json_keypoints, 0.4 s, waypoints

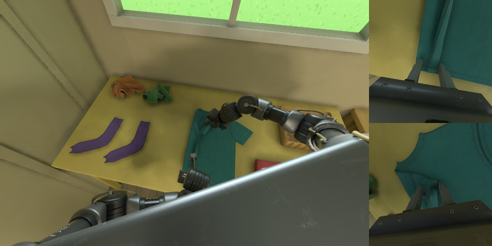R 523 -298 830, 38 17 -91, -69 -61 -40, 40. L 280 -95 828, 29 -1 -96, -48 -87 -14, 40. Base. Head -17 57. Camera 117 -21 1565, 52 -16 -84, -30 -96 0
{"right": {"points": [478.0, -318.4, 938.8, 544.1, -279.7, 841.6, 502.8, -316.3, 817.6]}, "left": {"points": [245.0, -94.0, 942.6, 265.8, -120.7, 823.6, 294.6, -68.7, 832.1]}, "base": [0.0, 0.0, 0.000], "head": [-0.300, 0.998]}

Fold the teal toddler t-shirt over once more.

{"right": {"points": [480.3, -316.3, 942.6, 543.8, -281.2, 842.4, 501.9, -318.6, 820.8]}, "left": {"points": [243.6, -94.4, 942.4, 265.2, -122.6, 823.9, 293.9, -70.6, 831.9]}}
